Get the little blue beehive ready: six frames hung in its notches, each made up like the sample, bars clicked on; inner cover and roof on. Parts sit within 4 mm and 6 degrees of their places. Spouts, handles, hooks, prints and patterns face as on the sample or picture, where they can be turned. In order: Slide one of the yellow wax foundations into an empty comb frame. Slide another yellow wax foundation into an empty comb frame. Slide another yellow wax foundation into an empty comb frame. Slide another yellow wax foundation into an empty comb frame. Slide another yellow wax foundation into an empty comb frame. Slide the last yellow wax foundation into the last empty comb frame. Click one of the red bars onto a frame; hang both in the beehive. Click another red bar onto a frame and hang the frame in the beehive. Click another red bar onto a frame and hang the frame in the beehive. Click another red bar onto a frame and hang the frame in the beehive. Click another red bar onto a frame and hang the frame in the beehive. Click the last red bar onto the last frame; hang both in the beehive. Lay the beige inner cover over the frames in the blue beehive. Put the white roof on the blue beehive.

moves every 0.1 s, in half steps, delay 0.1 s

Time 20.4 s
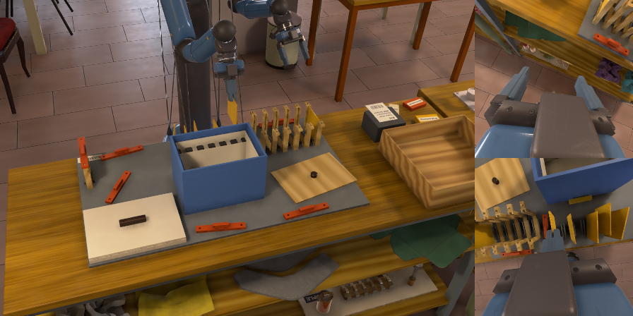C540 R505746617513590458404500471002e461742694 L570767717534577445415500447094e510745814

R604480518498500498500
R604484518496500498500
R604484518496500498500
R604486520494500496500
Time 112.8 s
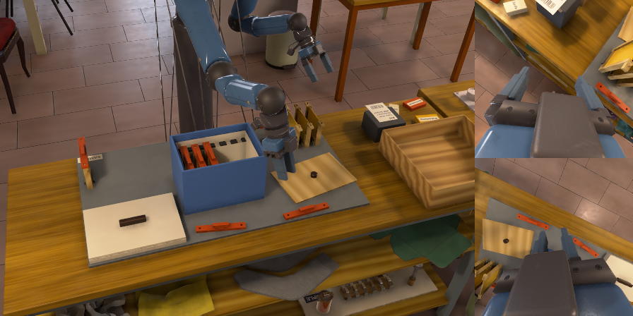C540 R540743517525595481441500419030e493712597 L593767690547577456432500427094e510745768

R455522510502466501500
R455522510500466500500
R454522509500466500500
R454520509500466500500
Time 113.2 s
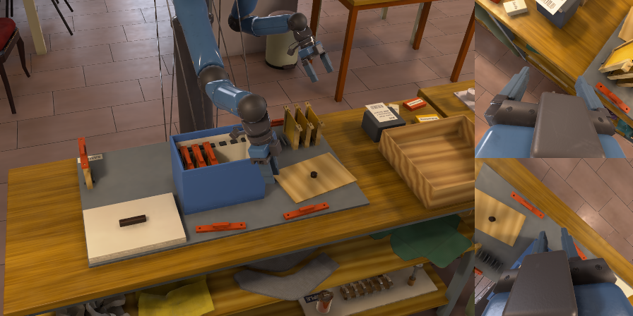C540 R530748520529595489464500407030e487716598 L594767690547577456432500427094e510745768

R455522512499466502500
R455522512499468502500
R455522512502466501500
R454522509502466501500
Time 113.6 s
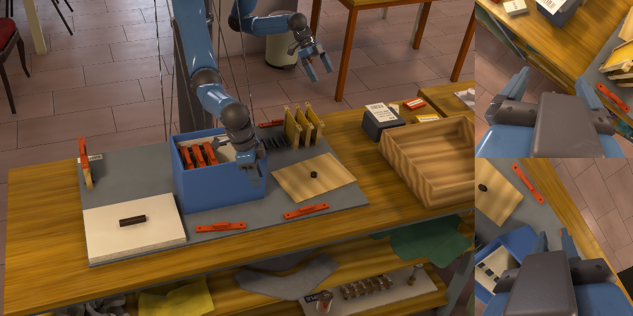C540 R520753522530595496489499401030e481719598 L593767690547577456432500427094e510745768

R454522509500466500500
R454522509500466500500
R455520510499468502500
R466514509499476502500
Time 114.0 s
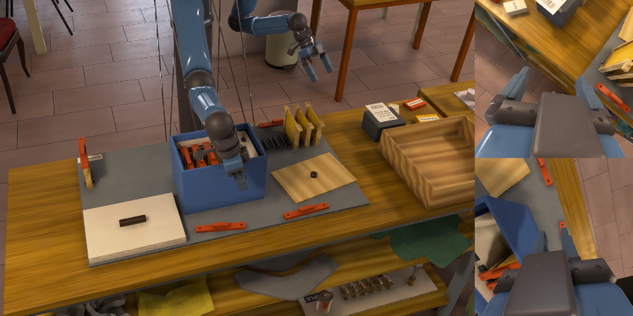C540 R510758524530595505516500401030e476720597 L593767690547577456432500427094e510745768

R476510505500482500500
R487506502
hold
hold
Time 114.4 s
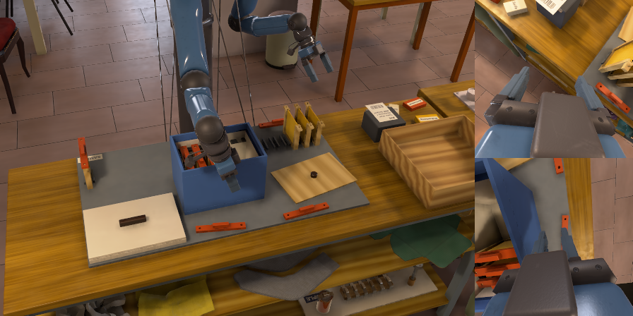C540 R504761525529595509530500404030e473720597 L593767690547577456432500427094e510745768

hold
R492510491501504498497 L488510513503500503500
R483522478502510494500 L471522527508500509500
R472532467503518490500 L455536541513500514500
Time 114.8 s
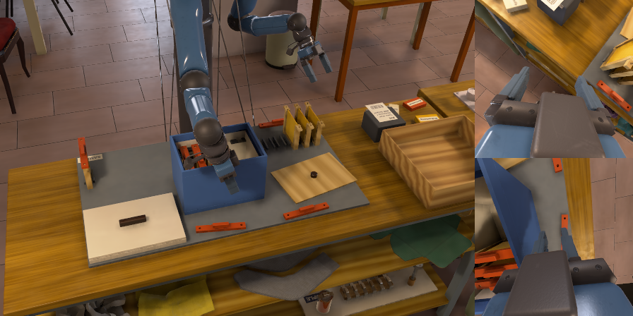C540 R503762524530595509527500404030e473720597 L592769692545578457432500427094e509745768

R466538461501520488500 L444544550518500518500
R470536468501518488500 L440548555517500520500
R479524477500514492500 L443546554517500520500
R489512488 L454538543514500515500
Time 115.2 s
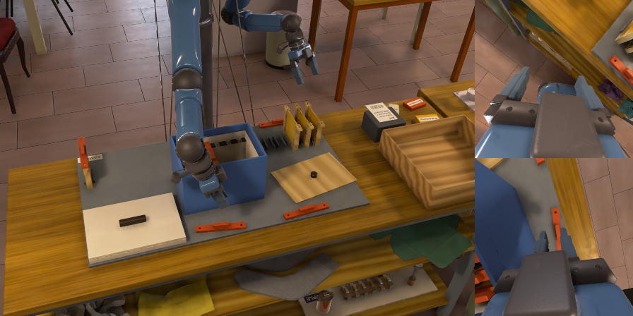C540 R497770517539592506514501401027e468716593 L579778703534588467432500427094e503740775

L468526530510500509500
L485514516505500506500
hold
hold
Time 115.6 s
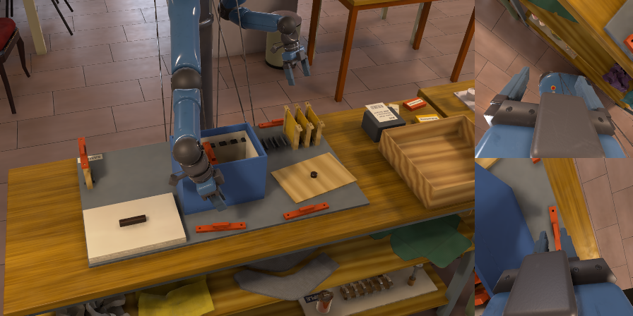C540 R496771516540592505513500401027e467715592 L574783708529592473432500427094e499737779

hold
R500500500
R500508500e500510500 L500510500e502512501
R500524500e500526500 L500526500e502528501
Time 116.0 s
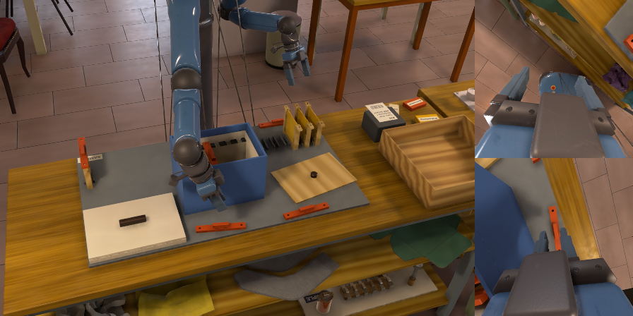C540 R496771516539592505513500401027e467715592 L574783708529592473432500427094e499737778

R500540500e500538500 L500540500e502540501
R501544498e500542500 L500544500e502542501
R500540500e500542500 L500540500e502544501
R500528500e500534500 L500526500e502534499
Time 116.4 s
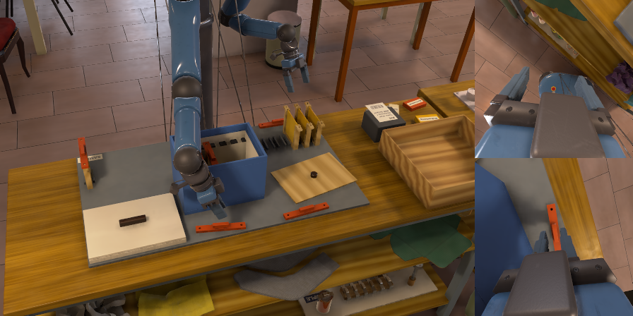C540 R496780515539592505513500401027e467722592 L574792708528592473432500427094e499745778

hold
hold
hold
hold
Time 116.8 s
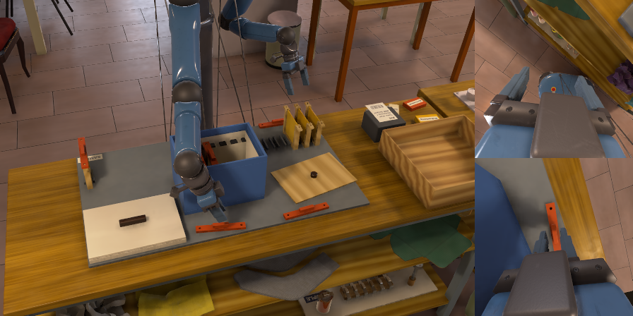C540 R496782515539592505513500401027e467726592 L574794708529592473432500427094e499749778

L500502500
R500506500
R501524502501500498500
R503540503501502498500
R501546502
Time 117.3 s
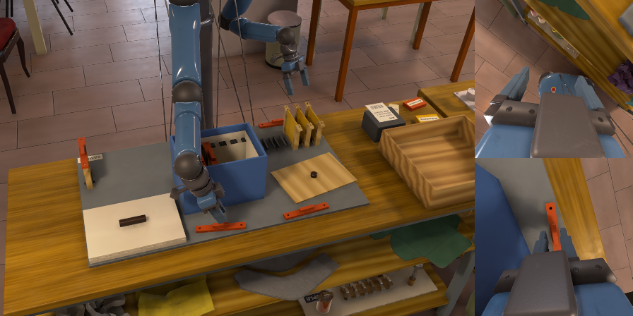C540 R496785516540592505513500401027e467726592 L574795708528592473432500427094e499749778

R500540500500500500473
R500522500
R500506500
hold
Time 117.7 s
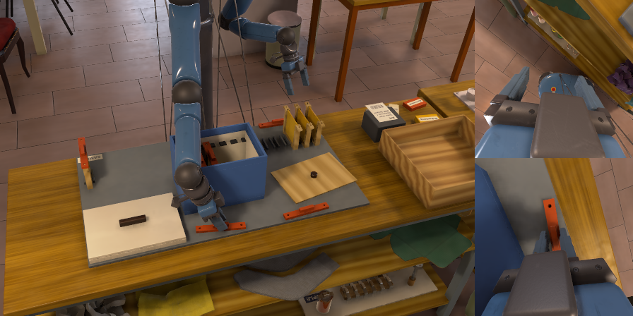C540 R496793516541591505512500401018e467725591 L574795708528592473432500427094e499749778

hold
hold
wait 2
L500498500
R500494500e500494500 L500492500e502494501
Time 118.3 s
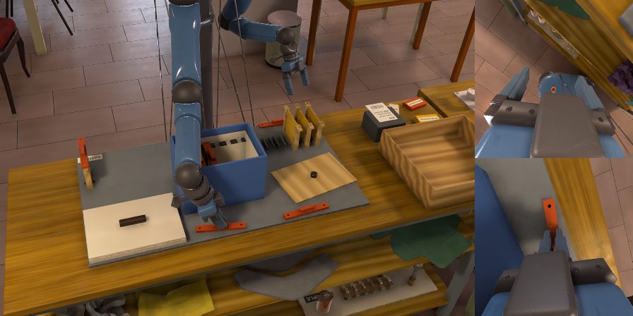C540 R496793516540591505512500401011e467725591 L574795708528592473432500427094e499749778

R500482500e500482500 L500482500e502482501
R500470500e500470500 L500470500e500470500
R500460500e499464502 L499460502e501464498
R500450500e499466504 L499452502e502462499
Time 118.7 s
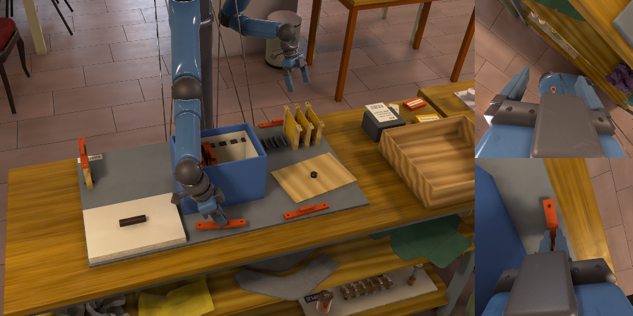C540 R496788516540591505512500401011e467721591 L574789708529592473432500427094e499746778

R500452500e499466504 L500454500e502462499
R500458500e499462502 L502458501e502462499
R499462502e500462500 L500462500e501462498
R500464500e500462500 L500464500e502462501
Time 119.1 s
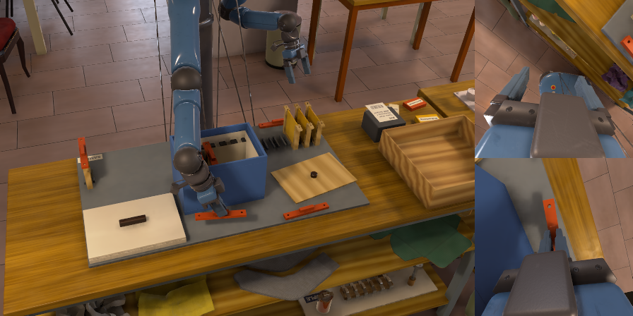C540 R496778516540591505512500401011e467713592 L574779708529592473432500427094e499737778

R500466500e500462500 L500466500e502462501
R500462500e499462502 L500462500e502462501
R500460500e499462502 L500462500e502462501
R499464502e500462500 L500464500e500462500
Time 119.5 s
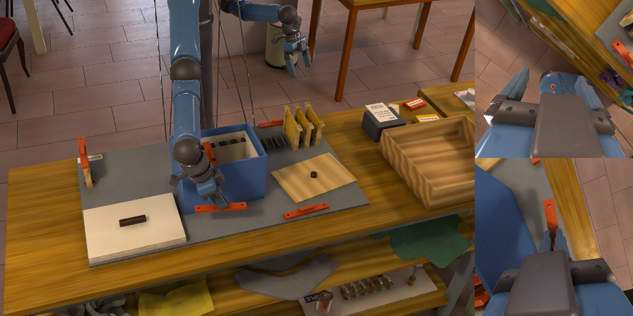C540 R496770516540591505512500401011e467705592 L574771708529592473432500427094e499729778

R499464502e499462502 L500464500e500462500
R500460500e499462502 L500460500e500460500
R500460500e500460500 L500460500e500460500
R500460500e500460500 L499460502e500460500
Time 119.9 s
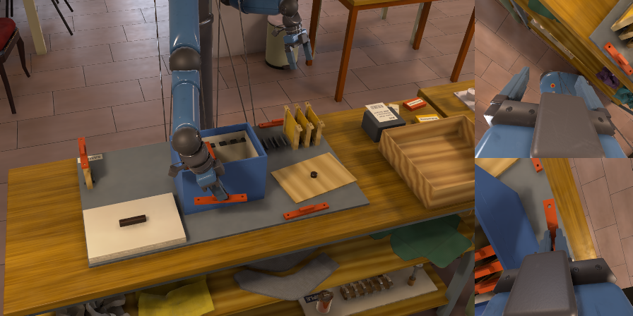C540 R496761516540591505512500401011e467697592 L574763708528592473432500427094e499720778

R500460500e500462500 L499462502e500462500
R500462500e500462500 L500464500e502462501
R500462500e500462500 L500462500e502462501
R500466500e500462500 L500466500e500462500
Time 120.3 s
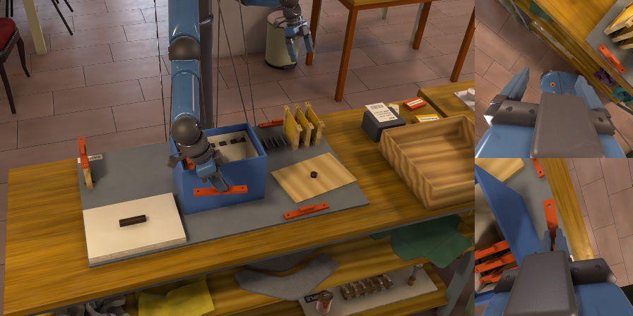C540 R496753516540591505512500401011e467688592 L574754708528592473432500427094e499712778

R500474500e499460498 L500474500e500462500
R500486500e499472498 L500486500e500474500
Re500490500 Le500490500
hold
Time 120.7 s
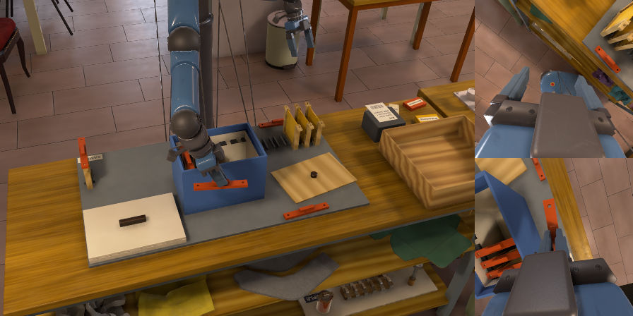C540 R496748516540591505512500401011e467680591 L574750708528592473432500427094e499704778

R500498500
hold
hold
R519490512504506499500
R540482526508514500500
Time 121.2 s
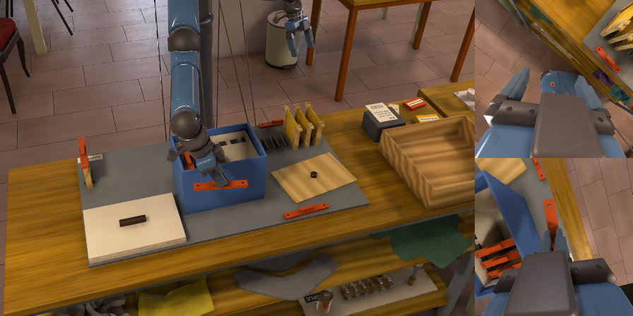C540 R496748516540591505512500401011e467680591 L574750708528592473432500427094e499704778

R561478543512522501500
R576474555514528502500
R579476565512530501500
R575478570510530503500
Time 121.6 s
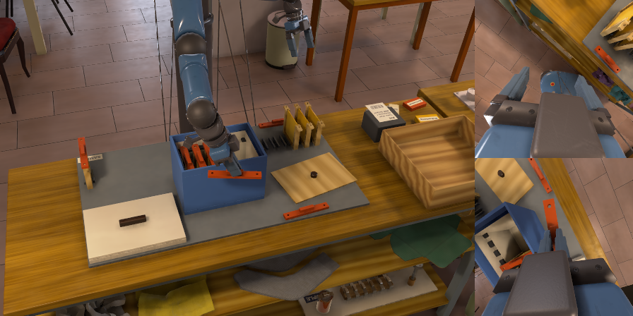C540 R509744524540591506496508400011e472690600 L574750708529592473432500427094e499704778

R570482575507530504500
R565486577503530503500
R560492582499530504500
R555496585496528505500
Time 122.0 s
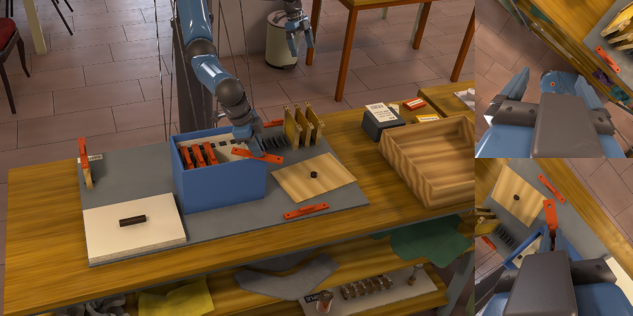C540 R525740540538592501472512405011e478702615 L574750708529592473432500427094e499704778

R552498586494526507500
R548500587494526507500
R545502588494528507500
R545502590492528506500
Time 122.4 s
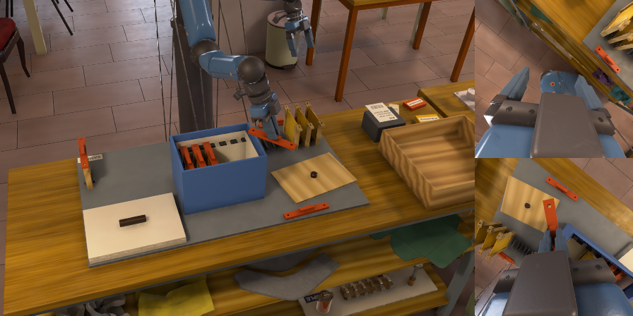C540 R536739560533594489452506412011e480711632 L574750708528592473432500427094e499704778

R545502590493528504500
R545504588495528503500
R545504588496528501500
R547504591496528501500
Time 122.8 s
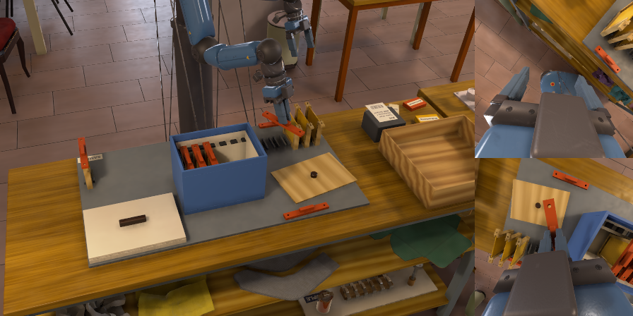C540 R546740580525594477434499425011e480715646 L574750708529592473432500427094e499704778

R547504591496530499500
R547504591497530497500
R547504591497530497500
R545504590499532496500
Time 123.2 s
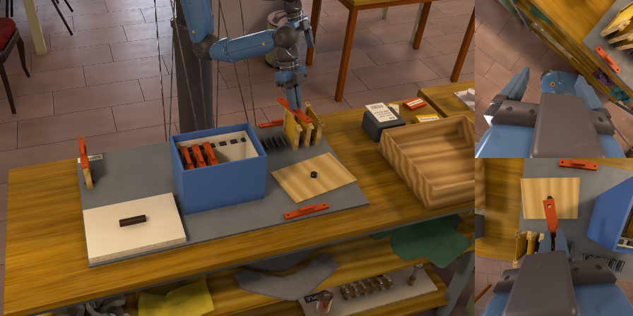C540 R556741600519593468419497442011e480716655 L574750708529592473432500427094e499704778

R545512590500532494500
R544526586497530495500
R536550569499524498500
R527570551501518496500
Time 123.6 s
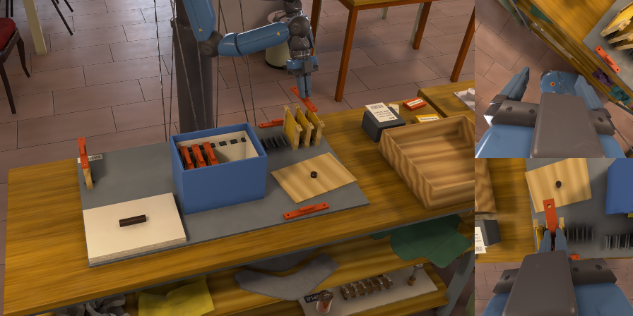C540 R566744620514591462407499463011e484716660 L574750708529592473432500427094e499704778

R514568529501510496500
R503552511501504498500
R499528502
hold
